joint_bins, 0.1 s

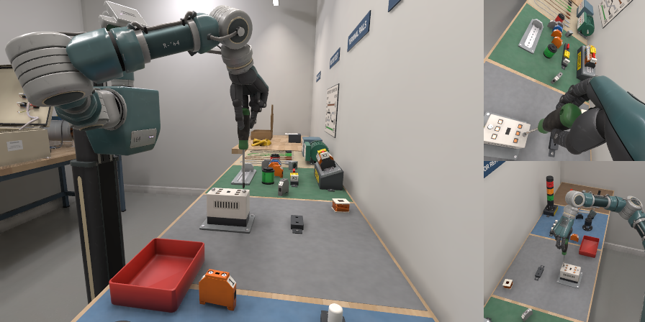R joints 106 52 -85 93 125 -78 -40, 514 -122 267, 1 2 -100, 10 99 2, 24, tips 15 26 124, 24 67 125, 5 65 125, -11 43 56, -22 42 50. Torso joints 598. Base. Camera 713 -770 302, -30 94 -19, 95 30 0

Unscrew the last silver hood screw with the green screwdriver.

136 132 122 143 103 138 178 25 128 128 128 128 128 128 128 128 128 128 128 128 128 128 128 128 128 128 128
